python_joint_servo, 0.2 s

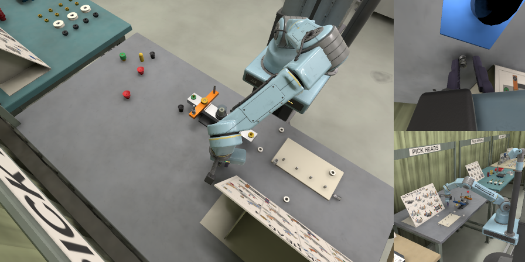R joints -33 55 -46 81 21 73 110, 655 86 23, 0 -1 -100, -50 87 -1, 23. Torso joints 481. Base. Camera 951 228 775, -40 -31 -86, -63 78 1
arm.servo_j([-0.581, 0.962, -0.804, 1.412, 0.368, 1.269, 1.918])
arm.gripper.move(0.023)
torso.move(0.481)
base.move(0.000, 0.000, 0.000)

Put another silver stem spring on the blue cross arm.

arm.gripper.move(0.000)
